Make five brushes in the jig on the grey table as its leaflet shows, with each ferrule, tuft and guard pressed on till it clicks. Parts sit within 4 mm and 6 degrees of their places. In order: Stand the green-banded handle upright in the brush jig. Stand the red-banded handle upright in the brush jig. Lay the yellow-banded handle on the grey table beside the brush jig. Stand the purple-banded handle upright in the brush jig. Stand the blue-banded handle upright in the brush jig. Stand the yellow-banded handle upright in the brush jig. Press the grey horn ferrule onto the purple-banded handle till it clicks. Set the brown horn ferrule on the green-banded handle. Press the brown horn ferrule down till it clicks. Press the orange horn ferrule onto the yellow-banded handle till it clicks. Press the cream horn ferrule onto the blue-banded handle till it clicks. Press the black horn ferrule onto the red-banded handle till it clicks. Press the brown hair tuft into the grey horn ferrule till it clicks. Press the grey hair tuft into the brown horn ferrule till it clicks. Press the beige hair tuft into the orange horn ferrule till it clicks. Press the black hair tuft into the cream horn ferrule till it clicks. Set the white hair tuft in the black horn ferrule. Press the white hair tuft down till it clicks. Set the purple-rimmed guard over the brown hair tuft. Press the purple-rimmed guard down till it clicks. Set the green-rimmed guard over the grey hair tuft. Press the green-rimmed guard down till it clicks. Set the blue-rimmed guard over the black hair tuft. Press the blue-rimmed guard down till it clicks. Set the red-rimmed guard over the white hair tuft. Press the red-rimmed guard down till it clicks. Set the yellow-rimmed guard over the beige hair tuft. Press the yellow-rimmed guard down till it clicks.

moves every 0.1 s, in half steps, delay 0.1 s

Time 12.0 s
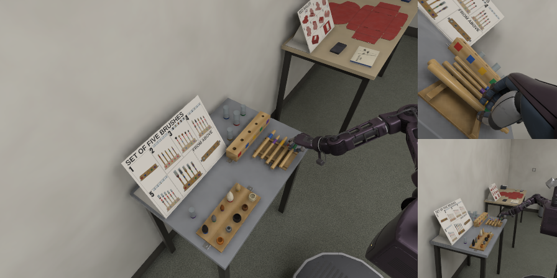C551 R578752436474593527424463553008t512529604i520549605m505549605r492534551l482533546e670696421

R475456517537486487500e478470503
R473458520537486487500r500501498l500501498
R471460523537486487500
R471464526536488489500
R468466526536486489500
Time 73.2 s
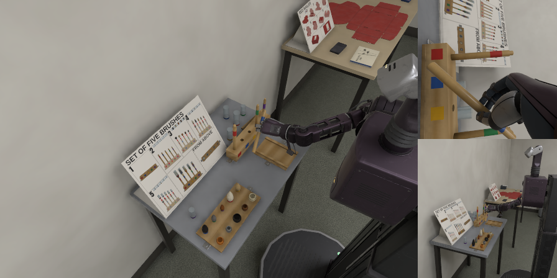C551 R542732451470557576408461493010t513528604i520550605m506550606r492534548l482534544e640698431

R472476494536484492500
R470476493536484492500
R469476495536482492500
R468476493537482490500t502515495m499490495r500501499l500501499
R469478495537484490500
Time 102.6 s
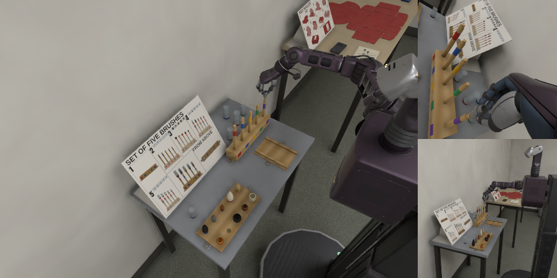C551 R551713485495600505401495487012t513527604i520550605m504552605r491536547l482535543e631667452

R502502497496500505500t501515495i498494497m501490495
R504508495493500510500i498493497
R505514496
R502516497t502516495i499494498m499489495
R500514497
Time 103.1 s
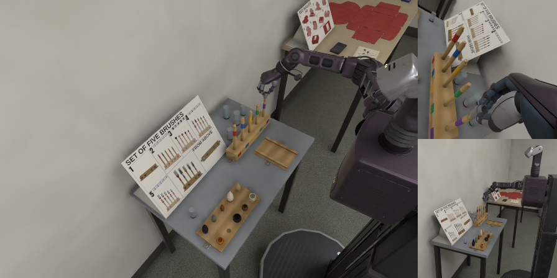C551 R552715485490600502401491488012t512526604i520550605m506551604r491536547l482535543e632669452

R497512498
R498514499
R500520497i499493498m500491496e497502500
R500526497498500499500t502518494m500490496
R501530498t502520493i498491497
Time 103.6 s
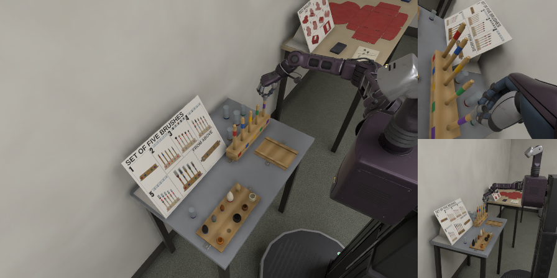C551 R551717485490599503401490488011t513527604i520549605m505551604r491536547l482535543e632669452

R500532497t503523491i498490496m500489496
R501530498t503523490
R498518499
R498504499i497490496
R498494499
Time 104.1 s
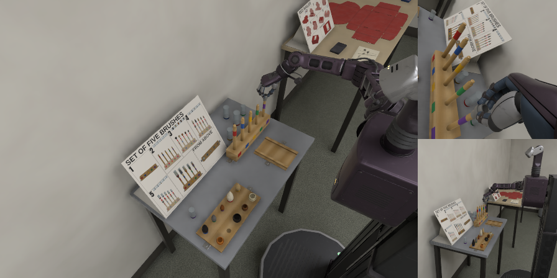C551 R551717485489599502401490488010t513528603i521549605m505551604r491536547l482535543e632669452

R500486497
R500486497
hold
R500496497
hold
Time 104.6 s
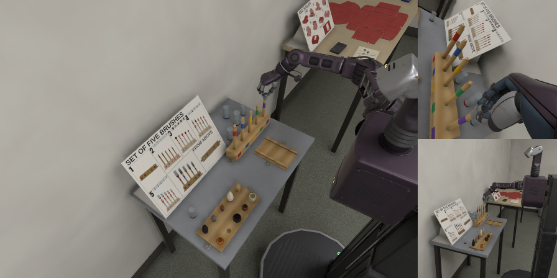C551 R551715485491600502401491488010t513528604i520550605m505551605r491536547l482535543e632668452

R500498497
R500500497
R500504497
R500508497t501515495i499493497m500492497
R500506497t500504499i500498499m500498499
R500504497t500498500i500501500m500501500
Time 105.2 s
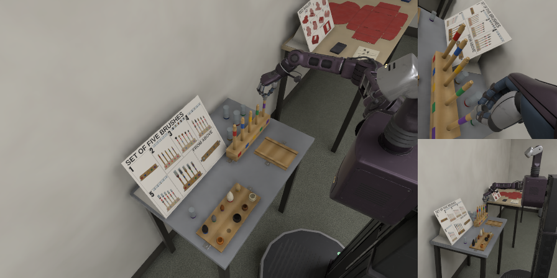C551 R551717485491600502401491488011t513527604i520550605m505551605r491536547l482535543e632669452

Rt500497500i500504500m500504500
R500496497t500500499i499501500m500501500
R501484496t500498500i500502500m500502500
R500476487t500494500i500507500m500506500r500500501l500500501
R495480469500498500500r500498505l500498504
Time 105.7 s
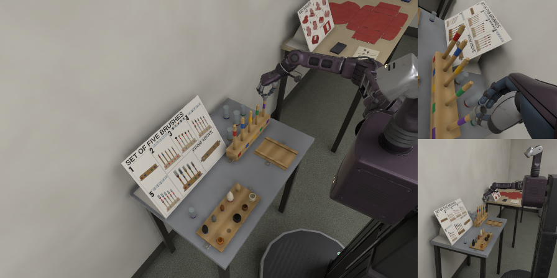C551 R551714484491600502401491488019t513524604i520554605m505555605r491536547l482535543e633667452

R488492446500496500500i500506500r500499504l500499503
R481504421501496498500r500498506l501498505
R474514404501494498500
R471520391500492500500r500499504l501499503
R471524389500492500500
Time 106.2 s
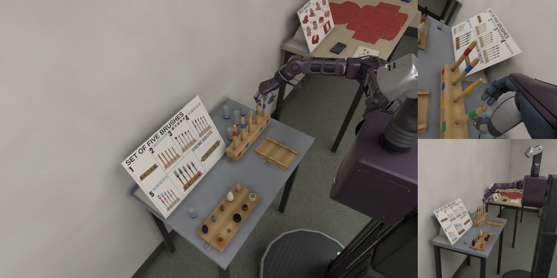C551 R546716465491600502402492483029t513519604i520560605m505560605r492534554l482533549e635667451

R470526386500492500500l500500501
R469528387501492498500
R469530387501494498500
R469530387500494500500
R469532387500492500500
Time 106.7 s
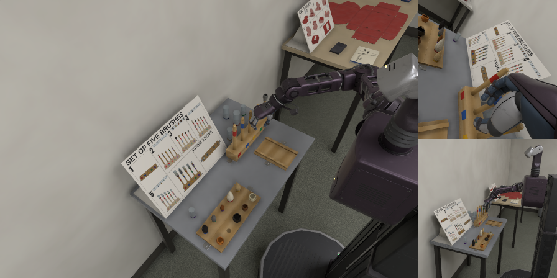C551 R540722440492600502403493478029t513519604i520560605m505560605r492534555l482533550e632673450

R471532389501492498500
R469534387501492498500
R469534390503492500500
R469536390502492501500
R471536391500494500500
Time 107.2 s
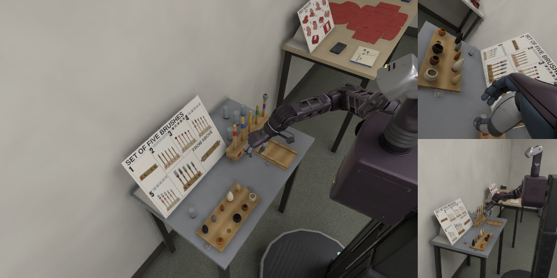C551 R532732410492600503405494471029t513519604i520560605m505560605r492534555l482533550e618693442

R469536390501494498500
R471538391501492498500
R471540391501492498500
R472542397501492498500e449546437
R475542407e455538439
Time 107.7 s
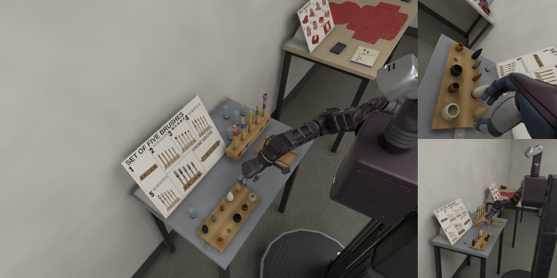C551 R525741385494600503406495465029t513519604i520560605m505560605r492534555l482533550e607705430

R477540423502494501500
R483536445
R489528467
R496516485
hold
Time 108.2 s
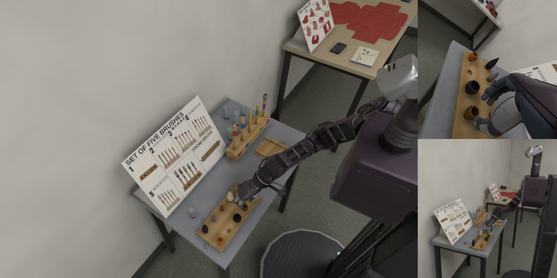C551 R521750371493600504408495462029t513519604i520560605m505560605r492534555l482533550e599712418

hold
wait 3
R499500502
hold
hold
hold
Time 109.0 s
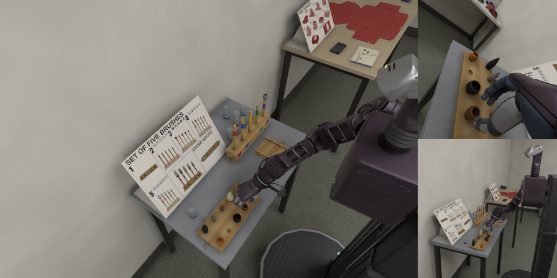C551 R521750371493600504408495462029t513519604i520560605m505560605r492534555l482533550e599713418

R498514496
R498528493
R499530494
R500522497
R498512499
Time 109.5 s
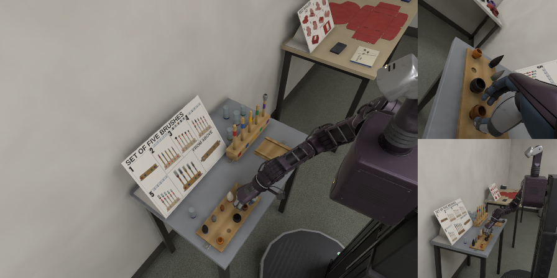C551 R520754371493600504408495462029t513519604i520560605m505560605r492534555l482533550e600714416

R498506499
hold
Rt500503500i500496500m500496500
hold
R500502497i500496500m500496500
Rt500503501i500496500m500496500
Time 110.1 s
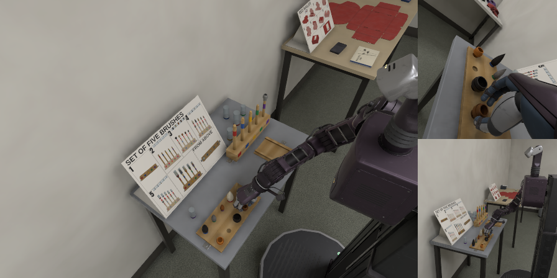C551 R520756371493600504408495462025t513521604i520557605m505558605r492534555l482533550e600714416

Ri500496500m500496500
Rt500503500i500496500m500496500
Ri500495500m500496500
Rt499500500i500495500m500501500
Ri500495500
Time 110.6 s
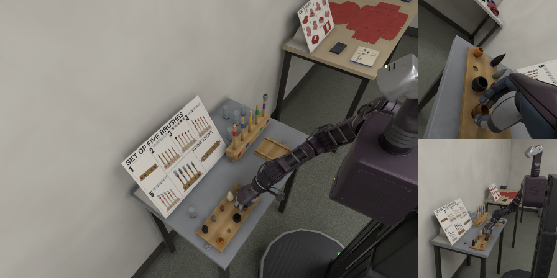C551 R520756370493600504408495462018t513523604i520552605m505553605r492534555l482533550e600714416

Rt500504499i499498499m500498499
Rt502512497i499496498m500494498r500500499l500500499
Rt502514496m500493498r500500497l501500498
R500498500t502511497m500495498
R500486500t501512497i499495499m500494498l501500498
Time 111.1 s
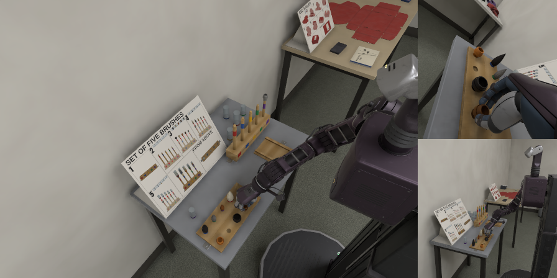C551 R520756370493600504408495462015t513524604i520550605m505553605r492534554l482533549e600714416

R499474502t501513496i498494498m500492497r500500498l501500498
R504464515t501514496i498493498r500500498
R508462536t501515496m500491497r500500498l500500498
R514456562i499492497m500491496r500500498l500500498
R518452583t501515495r500500498
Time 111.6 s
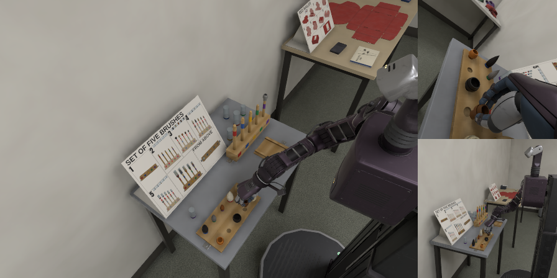C551 R521749375493600504407495462014t513525604i520550605m505553606r492533551l483533546e602710422

R520450597t501516495m499490496r500500498l500501498
R522452601t501517494r500501498
R523452604m499490495
R524450605t501518494m500489495l500501499
R523452607r500501499
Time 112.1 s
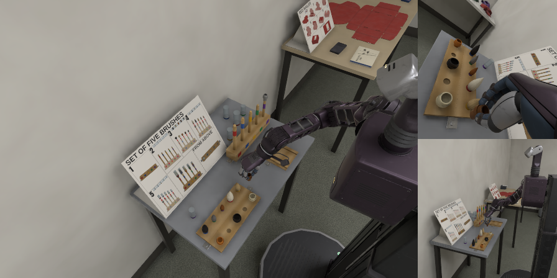C551 R527736400493600504408495462013t514526604i520549605m504553606r492534548l482534544e612696440

R521452605
R521454605t501518494m500488494l500501499
R521454605i498493498r499501499
R521456605m500487494
R523456607
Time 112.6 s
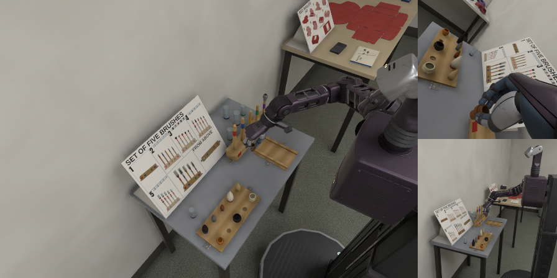C551 R533724428493600504408495462013t513526604i520548605m505553606r492535547l482535542e622679450

R523456607
R521456605498500499500
R520458607
R520462607
R518466600
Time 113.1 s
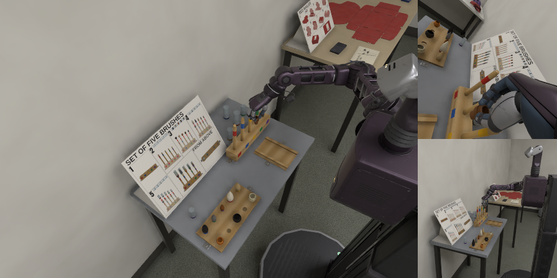C551 R538715452493600503408495462013t513525604i520548605m506553606r491536547l482535542e626671452

R516474589
R512490564
R507502540
R503506520
hold
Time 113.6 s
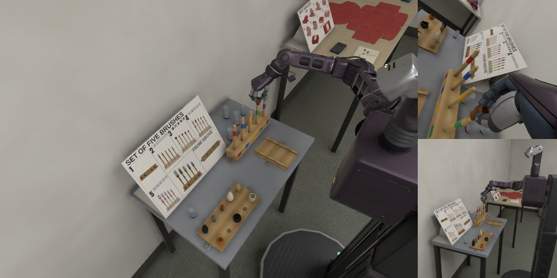C551 R541710472493600503408495462013t513525604i520548605m506553606r491536547l482535542e624669453

Rm499486493r500501500
hold
hold
hold
R501502496503500502500t501521492i499493497m498485492
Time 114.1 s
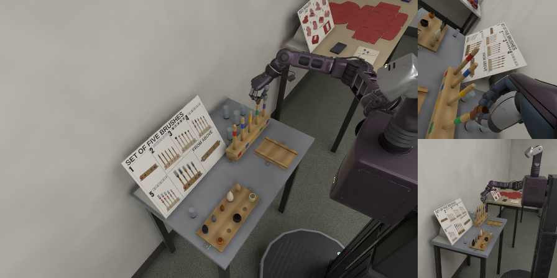C551 R541710473493600503408495462013t513525604i520548605m506553606r491536547l482535542e624669453

R502502494508500506500t501522491i499492497m498484491
R503504492508500509500t501523491
R503504492508500509500
R502510494
R501514496
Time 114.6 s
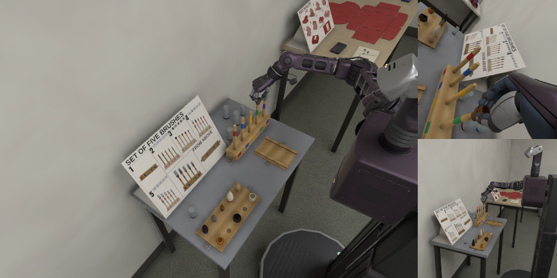C551 R542712473488599509408492462012t513526604i520548605m504553606r491536547l482535542e627669453

R500514497
R500518497500500500500
R498526499
R498534499
R500542497t503522491i497491496m501486494
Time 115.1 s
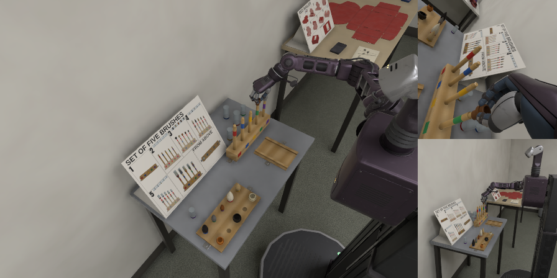C551 R542713472486599510408491462011t512527603i520547605m504554605r491536547l482535542e628669452

R500548497
R500550500
R500546500
R500536500
R500522500
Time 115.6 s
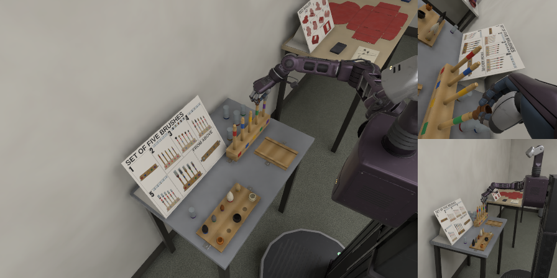C551 R542713472484598511408489463011t510529602i520548605m504556605r491536547l482535542e628670452

R500512500
R498504499
R500502497
hold
hold
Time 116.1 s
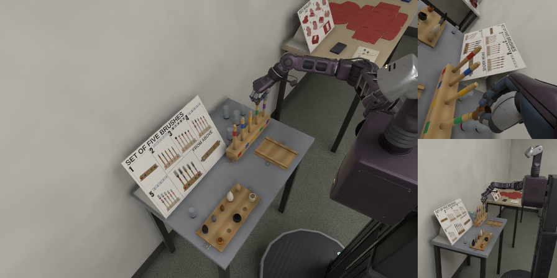C551 R542712473487599509408491462011t511528603i519548605m506555606r491536547l482535542e628669452

R500508497
R498512499t503516494i499493497m499488495
R498514499t501505499i500497499m500496499
Rt500499500i500501500m500501500
Rt500497500i500504500m500503500
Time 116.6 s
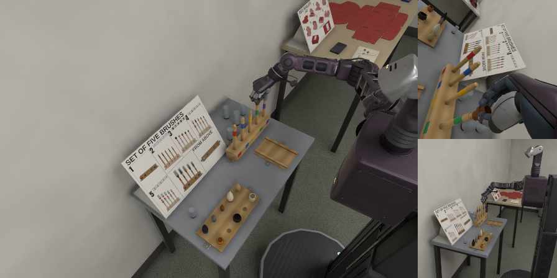C551 R542712472486599509408491462012t511527603i520548604m505556606r491536547l482535542e628670452

R500512497t500495500i500506501m500505500
R500498497t501492501i500512501m500506500r500499503l500499503
R501480496498504499500t502492501i500511500m500504499
R501474496497514498500t501496501i500507500m500500499r500498506l501498505e506480505
R500480497494524495500i500502500r500499503l500499502
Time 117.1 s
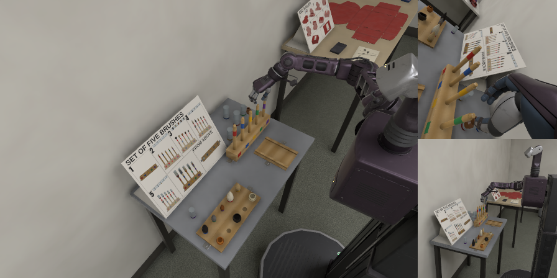C551 R542711472488599509407492464030t512519604i520560605m505562605r491535549l481534545e628669452

R499484502494528495500m500498500l501498503
R496488502495528494500r500500502
R497492500496524495500l501499502
R498496499495516496500
R500496500498508499500r500500502
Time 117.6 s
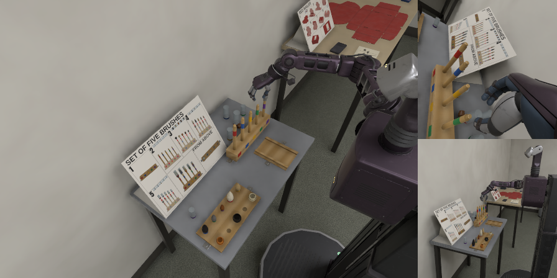C551 R542708473494600505401495486030t512519604i520561605m505560605r491534554l482532549e629666453

Rl500501501
hold
R500500497500500500500
hold
R500504497
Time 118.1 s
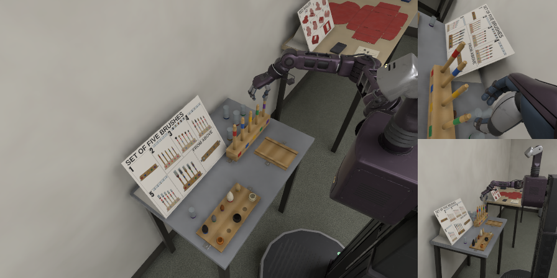C551 R542708473494600505401495488030t512519604i520561605m505560605r492534555l482533550e629666453

R497516498
R496528499
R498530499
R500524497
hold
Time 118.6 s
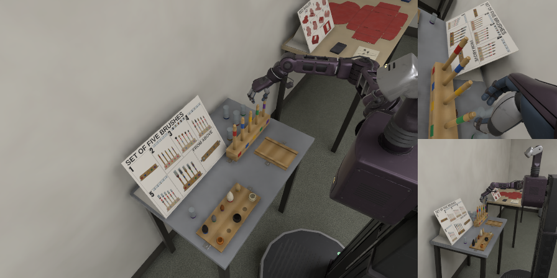C551 R542713473494600505401495488030t512519604i520561605m505560605r492534555l482533550e629668453

R500502497
Ri500499500m500499500
Rt500504500i500496500m500495500
hold
Rt500504500i500495500m500495500
Rt500504500i500495500m500495500
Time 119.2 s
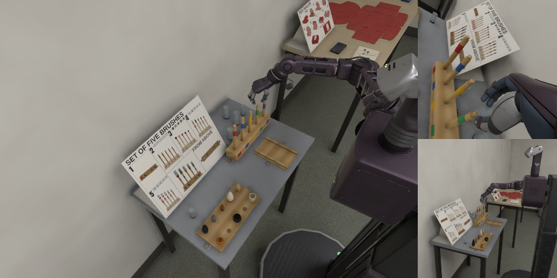C551 R541714473494600505401495488023t512522604i520557605m505556605r492534555l482533550e628668453

Rt500504500i500495500m500495500
Ri500495500m500495500
Rt500503500i500495500m500495500
Rt500504500i500495500m500495500
Rt500504500i500495500m500495500
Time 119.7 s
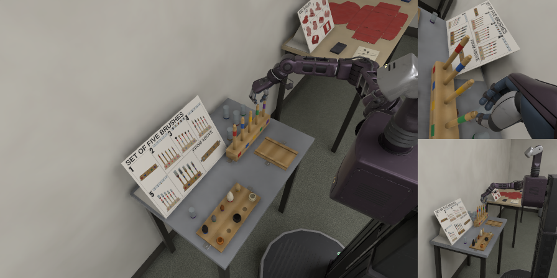C551 R541714473494600505401495488011t512526604i520550605m505549605r492534555l482533550e629668453

Rt500504500i500495500m500495500
Rt500504500i500495500m500495500
Rt500504500i500495500
Rt500504500
Rt500504500
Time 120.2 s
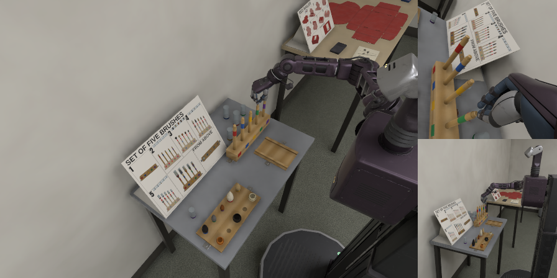C551 R541714473494600505401495488000t513532604i520543606m505542605r492534555l482533550e629668453

Rt500504500
Rt501505498i499497498m500497498
Rt501512495i498493497m499494496r500500498l500500498
Rt500504498i499498499m500497499l501500498
Rr500500498
Rr500500498l500500498
